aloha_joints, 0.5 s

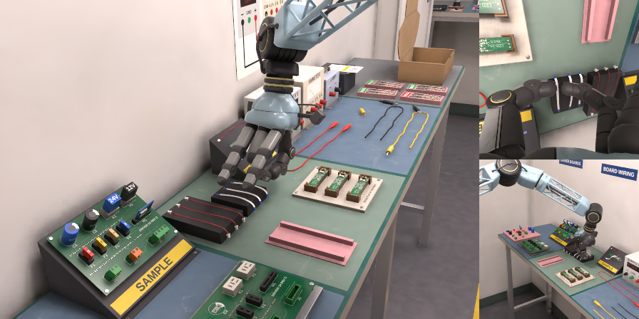R joints -10 70 -45 68 -118 -73 50, 880 -94 54, -2 30 -95, 6 95 30, 6, tips 0 -16 158, 30 125 157, 0 13 160, -30 121 160. Torso joints 580. Camera 477 637 507, 49 -75 -44, -85 -52 -5
[-0.177, 1.214, -0.782, 1.180, -2.054, -1.282, 0.880, 0.04, 0.000, -0.016, 0.158, 0.030, 0.125, 0.157, 0.000, 0.013, 0.160, -0.030, 0.121, 0.160, 0.580]

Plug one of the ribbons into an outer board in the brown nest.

[-0.179, 1.236, -0.771, 1.189, -2.038, -1.256, 0.868, 0.04, 0.000, -0.016, 0.158, 0.030, 0.125, 0.157, 0.000, 0.013, 0.160, -0.030, 0.123, 0.159, 0.580]
